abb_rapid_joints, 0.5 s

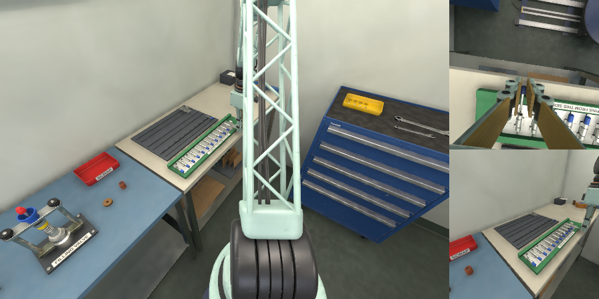R joints 55 44 105 0 31 -57, 465 -629 43, 0 0 -100, -2 100 0, 10. Torso joints 153. Camera 28 143 726, 42 -58 -70, -81 -58 0
MoveAbsJ [55.3,43.7,105.0,-0.1,31.2,-56.5], vmax, fine, tool0;
g_MoveTo 10.2;
Set_torso [153.0];

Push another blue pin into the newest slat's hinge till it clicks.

MoveAbsJ [54.1,44.2,103.6,-0.1,32.1,-54.9], vmax, fine, tool0;
g_MoveTo 0.0;
